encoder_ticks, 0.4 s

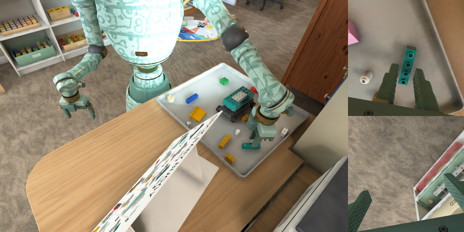R joints 6 -2 11 103 136 124 126, 372 -294 669, 0 0 -100, 0 100 0, 110. L joints 72 30 -34 31 78 -108 -65, 613 455 827, 0 0 -100, 100 1 0, 24. Torso joints 293. Base. Camera 1057 169 1440, -67 0 -74, -2 100 1
2116,2029,2173,3218,3596,3453,3479,110,2863,2390,1662,2403,2934,823,1306,24,293,0,0,2048

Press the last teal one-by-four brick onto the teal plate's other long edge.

2116,2030,2173,3217,3596,3453,3479,110,2864,2381,1654,2374,2915,863,1278,24,293,0,0,2048
